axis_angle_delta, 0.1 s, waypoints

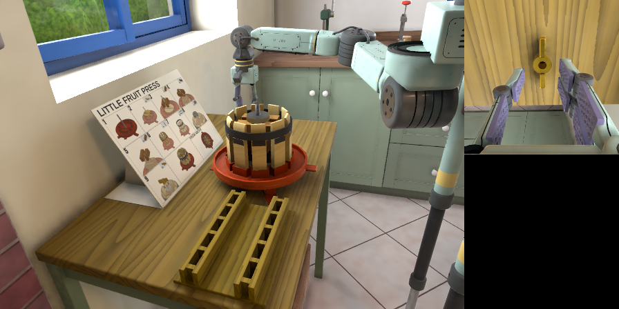R 718 -364 859, 0 0 -100, 100 -2 0, 45. Base. Camera 329 721 1259, 35 -82 -46, -93 -36 -7

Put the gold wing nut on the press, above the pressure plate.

position: 0.0 0.0 -2.9; rotation: -0.56 -0.46 0.69 0.1
base: 0.0 0.0 0.0
